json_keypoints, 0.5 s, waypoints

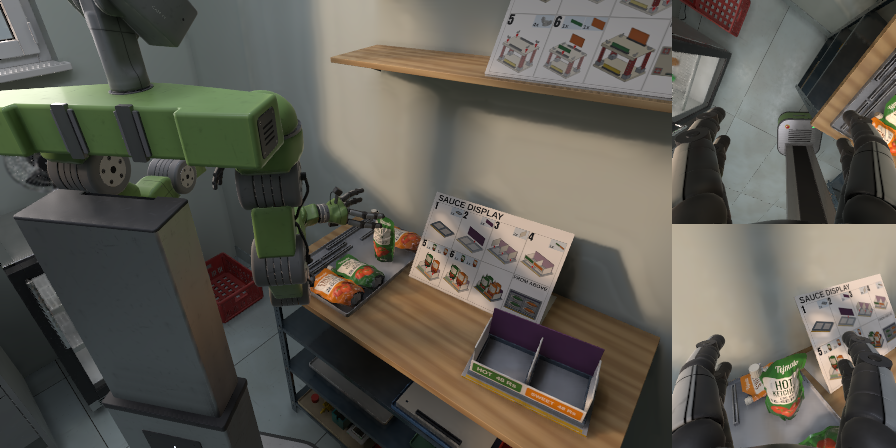R 576 -301 248, 58 -81 -14, -82 -56 -12, 126, tips 18 -75 147, 18 74 147, -18 74 147, -18 -74 147. L 612 173 279, 0 0 -100, 0 -100 0, 126, tips 18 74 147, 18 -74 147, -18 -74 147, -18 74 147. Base. Camera -556 -487 931, 81 21 -54, 22 -97 -5
{"right": {"points": [506.6, -204.4, 265.4, 635.3, -260.0, 257.3, 515.9, -342.2, 239.6], "thumb": [18.0, -74.6, 146.7], "index": [18.4, 73.8, 146.7], "middle": [-18.4, 74.1, 146.7], "ring": [-18.4, -73.7, 146.6]}, "left": {"points": [612.0, 173.3, 398.7, 611.8, 100.3, 278.8, 611.7, 246.4, 278.7], "thumb": [18.4, 74.0, 146.6], "index": [18.4, -74.1, 146.5], "middle": [-18.4, -74.1, 146.5], "ring": [-18.4, 74.1, 146.5]}, "base": [0.0, 0.0, 0.000]}

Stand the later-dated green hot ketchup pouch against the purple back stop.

{"right": {"points": [522.7, -207.1, 280.8, 637.8, -277.2, 260.5, 525.5, -335.4, 235.0], "thumb": [18.0, -62.0, 146.9], "index": [18.4, 61.4, 146.9], "middle": [-18.4, 61.8, 146.9], "ring": [-18.4, -60.4, 146.8]}, "left": {"points": [612.4, 173.1, 399.0, 612.2, 100.1, 279.0, 612.2, 246.2, 279.1]}}
